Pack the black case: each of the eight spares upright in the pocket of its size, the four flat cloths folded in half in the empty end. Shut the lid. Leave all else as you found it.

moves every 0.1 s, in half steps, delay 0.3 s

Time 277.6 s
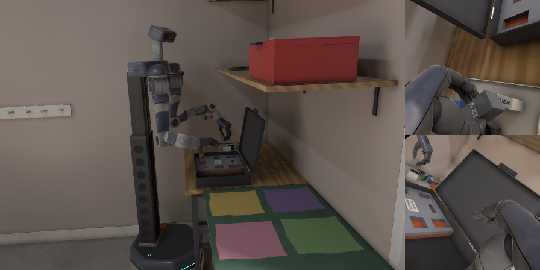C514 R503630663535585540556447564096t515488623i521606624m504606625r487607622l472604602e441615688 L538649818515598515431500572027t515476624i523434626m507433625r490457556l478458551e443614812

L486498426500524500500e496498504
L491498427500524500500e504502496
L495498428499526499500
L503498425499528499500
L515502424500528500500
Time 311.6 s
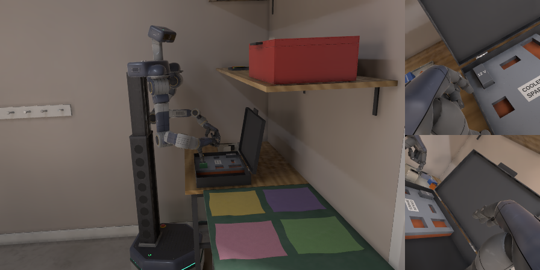C514 R503630663535585540556447564096t515488623i521606624m504606625r487607622l472604602e441615688 L514646776499596473400500504043t515493624i515414625m506456574r490460566l478461560e411604803

L536500570514504499500
L539502570511504499500
L540502572510504498500
L542506573508504500500
L545510573508502500500
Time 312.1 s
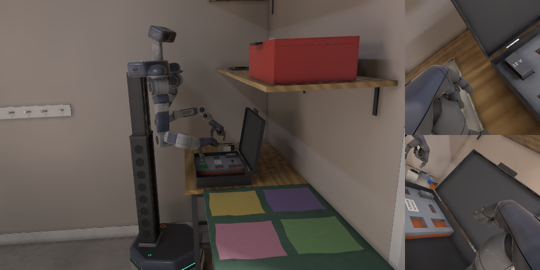C514 R503630663535585540556447564096t515488623i521606624m504606625r487607622l472604602e441615688 L525646795499599486400500507043t515493624i515414625m506456574r490460566l478461560e422610801

L547512573507502498500
L546514571507504498500
L544518567510504498500
L541520562510504498500
L535524553507504498500
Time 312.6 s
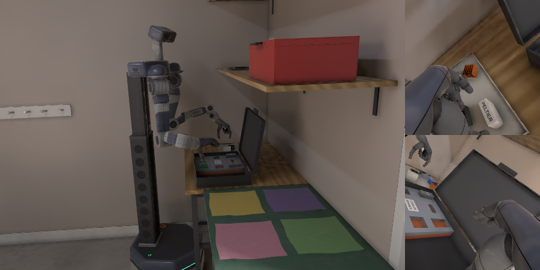C514 R503630663535585540556447564096t515488623i521606624m504606625r487607622l472604602e441615688 L537649815499600493401500510043t515493624i515414625m506456574r490460566l478461560e441615797

L529530548507502498500
L526546543
L520560537
L511564524
L505558510
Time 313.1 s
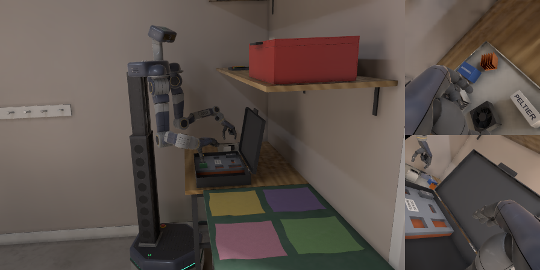C514 R503630663535585540556447564096t515488623i521606624m504606625r487607622l472604602e441615688 L548657831500600500401500514043t515493624i515414625m506456574r490460566l478461560e458615796

L500544503
L497530500
L497514500
L497504500500500500500
hold
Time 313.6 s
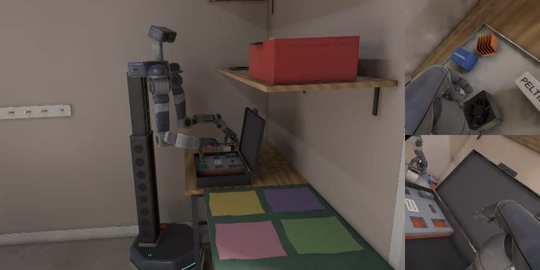C514 R503630663535585540556447564096t515488623i521606624m504606625r487607622l472604602e441615688 L551672835500600500401500514043t515493624i515414625m506456574r490460566l478461560e463615797

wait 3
L499498499
hold
L499498499
hold
hold
Lt500494500i500505500
hold
Li500505500
Lt500496500i500505500
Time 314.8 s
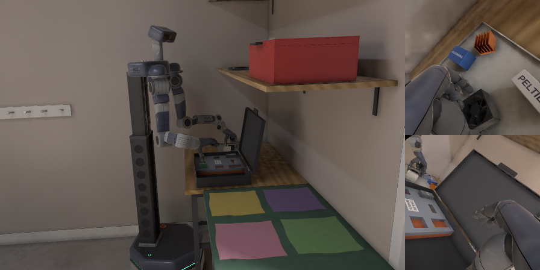C514 R503630663535585540556447564096t515488623i521606624m504606625r487607622l472604602e441615688 L551673835500600500401500514043t515493624i515414625m506456574r490460566l478461560e463615797

Lt500496500i500505500
Li500505500
Lt500496500i500505500
Lt500498500i500503500
Lt501492499i501508499m500500498r500500498l501499498
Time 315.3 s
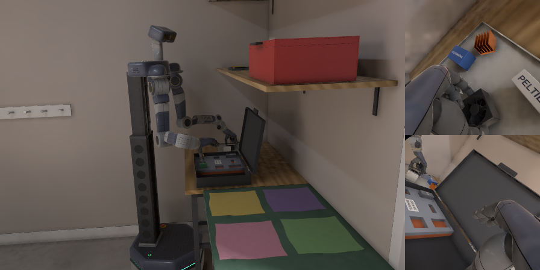C514 R503630663535585540556447564096t515488623i521606624m504606625r487607622l472604602e441615688 L551673835500600500401500514031t515485624i515422625m506456574r490460566l478461560e463615797

Lt501487498i501513498m501500497r500500497
Lt501486498i501514498l501500497
Lt500485498i501515497m500500497r500500497l501500497
Lt501485498m500500497r500500497
Lm500500497r500500497l500500498
Lm500500497r500500497l500500498
L497494500
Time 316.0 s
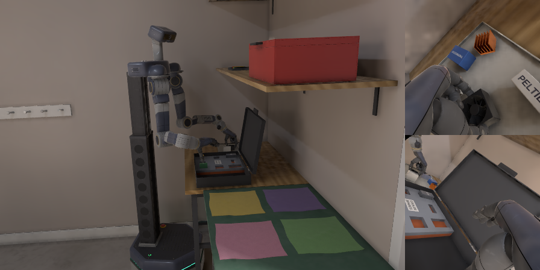C514 R503630663535585540556447564096t515488623i521606624m504606625r487607622l472604602e441615688 L551673835500600500401500514029t515484624i515424625m506456570r490460562l479461556e463615797

L497478500i502514498m500500497r500499497l500499498
L499458499
L499442499m500500497l500499498
L494436492
L483436474500498500500m500499498r499499499l500499499
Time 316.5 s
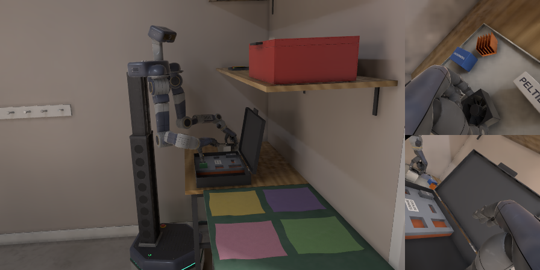C514 R503630663535585540556447564096t515488623i521606624m504606625r487607622l472604602e441615688 L550670835500600500401500514029t515484624i515424625m506456566r490460558l479460553e463615797

L472444456500496500500
L466460445500496500500
L465474441499496501500r500498499l500499499
L464484438499494501500
L466490437500494500500
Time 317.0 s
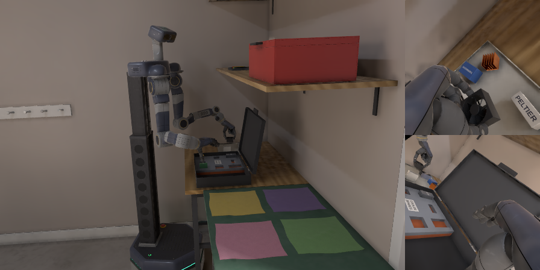C514 R503630663535585540556447564096t515488623i521606624m504606625r487607622l472604602e441615688 L547654828500600501401500512029t515484624i515424625m506455563r490459557l478459552e457615796

L464494435500496500500
L464494432500496500500
L465494431499494499500
L467496429499494499500
L469496426499496501500
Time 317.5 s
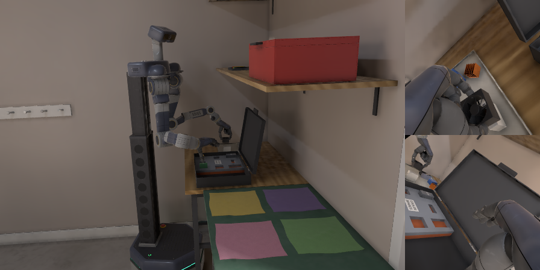C514 R503630663535585540556447564096t515488623i521606624m504606625r487607622l472604602e441615688 L537650810500600501400500507029t515484624i515424625m506455563r490457556l478458551e439615797

L472496426499496501500
L477498428500496500500
L481500429500496500500
L484500429
L484500426497496500500
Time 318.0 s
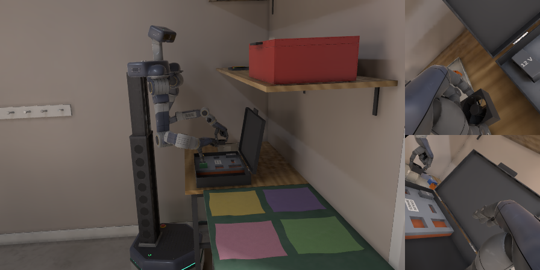C514 R503630663535585540556447564096t515488623i521606624m504606625r487607622l472604602e441615688 L529649790500600500400500502029t515484624i515424625m506455563r490457556l478458551e428612803

L485500424
L488500424500498500500
L488500424
L489500423500498500500
L489500423
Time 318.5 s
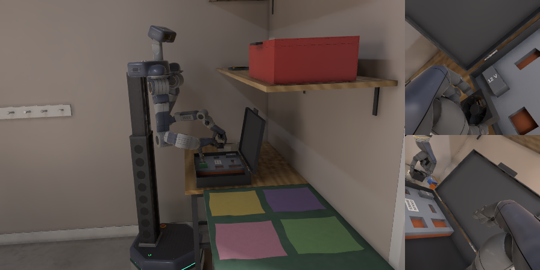C514 R503630663535585540556447564096t515488623i521606624m504606625r487607622l472604602e441615688 L525650770500600500400500499029t515484624i515424625m506455563r490457556l478458551e429612806

L490500421
L492502423499498501500
L492502425
L492502428499498499500
L492502428499498499500
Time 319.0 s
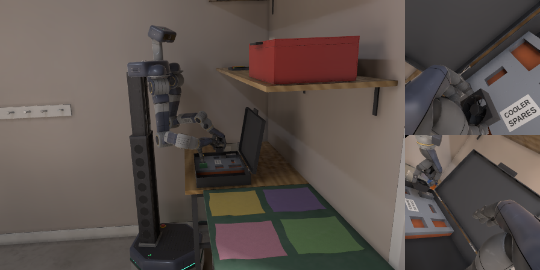C514 R503630663535585540556447564096t515488623i521606624m504606625r487607622l472604602e441615688 L523650748500600500400500498029t515484624i515424625m506455563r490457556l478458551e441615804

L492504431
L494506432500498500500
L495514434
L496526439
L497538459499500501500
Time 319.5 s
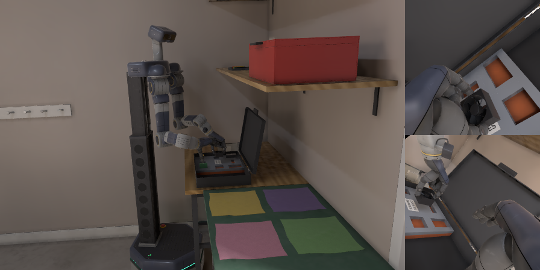C514 R503630663535585540556447564096t515488623i521606624m504606625r487607622l472604602e441615688 L521651728500600500400500496029t515484624i515424625m506455563r490457556l478458551e457616797

L496542480
L497536494
L497528500
L499514501
hold
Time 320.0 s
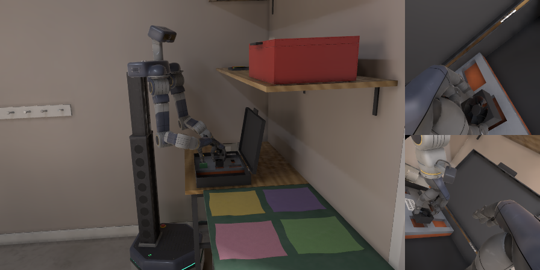C514 R503630662535585540556447564096t515488623i521606624m504606625r487607622l472604602e441615688 L520660716500600500400500495029t515484624i515424625m506455563r490457556l478458551e466614789

hold
hold
hold
L499498504
hold
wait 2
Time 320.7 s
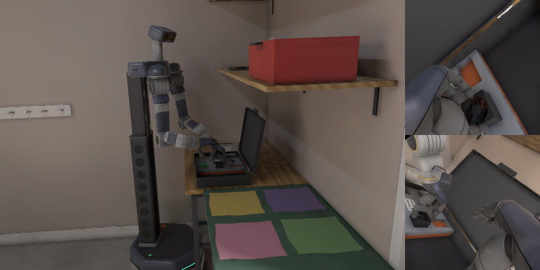C514 R503630662535585540556447564096t515488623i521606624m504606625r487607622l472604602e441615688 L520663716500600500400500495029t515484624i515424625m506455563r490457556l478458551e466614789

L499500501
L500502503500498500500
L500504503
L497506503
L497508503
L497510503
L499510501
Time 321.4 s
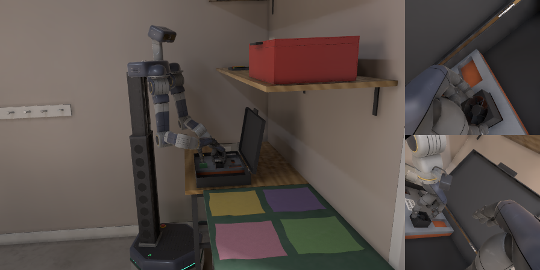C514 R503630662535585540556447564096t515488623i521606624m504606625r487607622l472604602e441615688 L521664716499600500400500494029t515484624i515424625m506455563r490457556l478458551e466614789

L499508501
L499504501
hold
hold
Lt501486498
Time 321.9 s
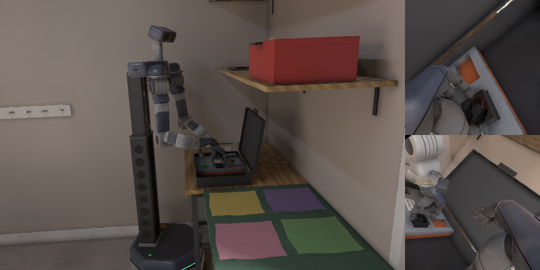C514 R503630662535585540556447564096t515488623i521606624m504606625r487607622l472604602e441615688 L521667717499600500400499494029t515484624i515424625m506455563r490457556l478458551e466614789

Lt500493499i500507499
Lt500501500i500499500
Lt500502500i500498500
Lt500503500i500497500
Lt500503500i500496500
Lt500503500
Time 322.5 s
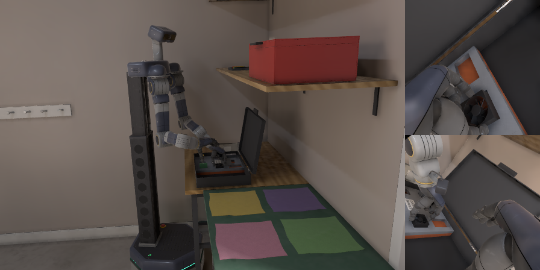C514 R503630662535585540556447564096t515488623i521606624m504606625r487607622l472604602e441615688 L521667717500600500400500494031t515485624i515423625m506455563r490457556l478458551e466614789

Li500497500m500501505r500501502l500501501
Lm500502507r500502506l501503503
Lm500502508r500501504l501502506
Lm500500506r500503504l500501504
Lm500499504r500502504l500500502
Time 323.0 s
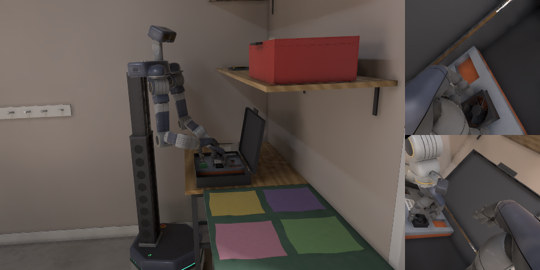C514 R503630662535585540556447564096t515488623i521606624m504606625r487607622l472604602e441615688 L521667717500600500400500494037t515489624i515418625m506456565r490458557l478458551e466614789

Lm500499503l500500502
Li500499500
L499486501t500508500i500491500r500500502
L499464501r500499501l500500502
L499450504t500507500r500499501
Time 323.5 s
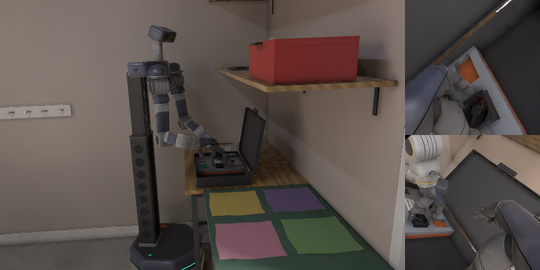C514 R503630662535585540556447564096t515488623i521606624m504606625r487607622l472604602e441615688 L521667717500600500400500494037t515489624i515418625m506456574r490461564l478460557e466614789

L499448510500498500500r500499501
L500456524l501500501
L501464544500498500500
L503470568
L504474585500498497500l500501500
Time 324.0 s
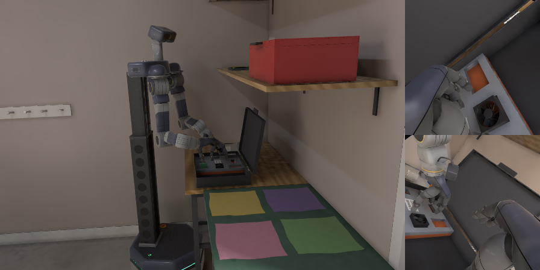C514 R503630662535585540556447564096t515488623i521606624m504606625r487607622l472604602e441615688 L521656718500600500400500494050t515497624i515409625m506456574r490460566l478460559e466614790

L506480595
L508484602500498500500
L508486602
L509490597501498499500
L510492593501498499500
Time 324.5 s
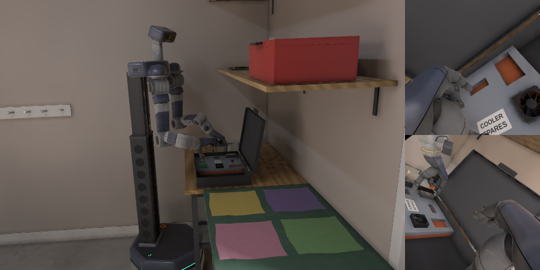C514 R503630663535585540556447564096t515488623i521606624m504606625r487607622l472604602e441615688 L522649738500600500400500492050t515498624i515409625m506456574r490460566l479461559e454616799

L510494587500496500500
L513496584
L517498586501496499500
L518498587
L518496587500498500500
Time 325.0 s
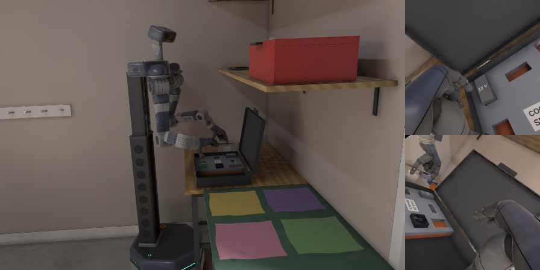C514 R503630663535585540556447564096t515488623i521606624m504606625r487607622l472604602e441615688 L526647764500600500401500490050t515498624i515409625m506456574r490460566l479461559e437614805

L520496585500496500500
L524498584
L527498581500498500500
L528498577500496500500
L530498571
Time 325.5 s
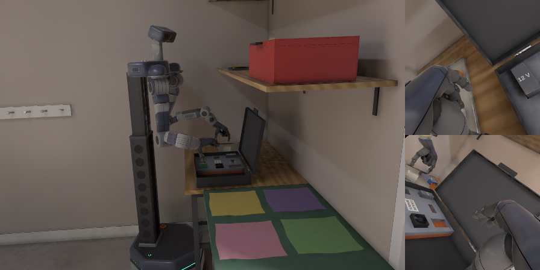C514 R503630663535585540556447564096t515488623i521606624m504606625r487607622l472604602e441615688 L531646787500600500401500487050t515498624i515409625m506456574r490460566l479461559e431613803

L533498565500496500500
L540500558500496500500
L548500551501494499500
L556502548501492499500
L566506546500492500500
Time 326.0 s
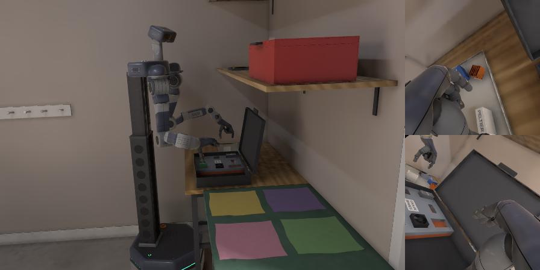C514 R503630663535585540556447564096t515488623i521606624m504606625r487607622l472604602e441615688 L540646806500600499401500484050t515498624i515409625m506456574r490460566l479461559e438615798

L573510545500490500500
L578512541501490499500
L578514539501492499500
L575516536501492499500
L568520532501492499500
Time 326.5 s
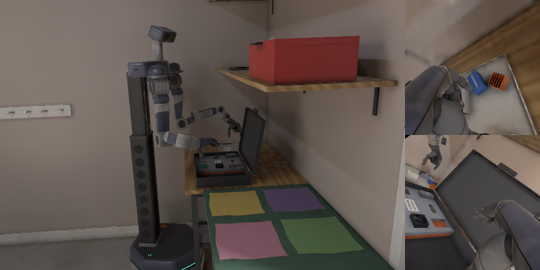C514 R503630663535585540556447564096t515488623i521606624m504606625r487607622l472604602e441615688 L558648819500600500403500477050t515498624i515409625m506456574r490460566l479461559e457615797

L561526525500492497500
L553540519
L546560515
L533568511
L514564505
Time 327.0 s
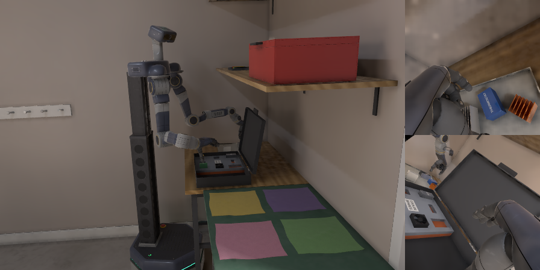C514 R503630663535585540556447564096t515488623i521606624m504606625r487607622l472604602e441615688 L578655828500600499405500470050t515498624i515409625m506456574r490460566l479461559e477611798

L501552501
L497538500
L497522500
hold
hold
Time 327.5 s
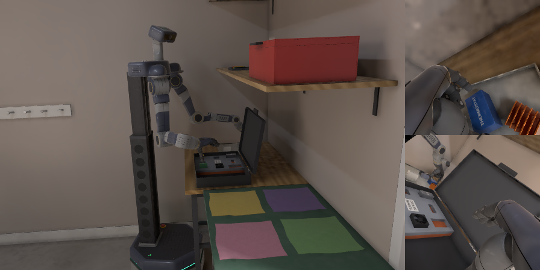C514 R503630663535585540556447564096t515488623i521606624m504606625r487607622l472604602e441615688 L584671830501600500405500470050t515498624i515409625m506456574r490460566l479461559e485608800

hold
hold
L497500497
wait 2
Lt500499500i500501500
Lt500494500i500505500
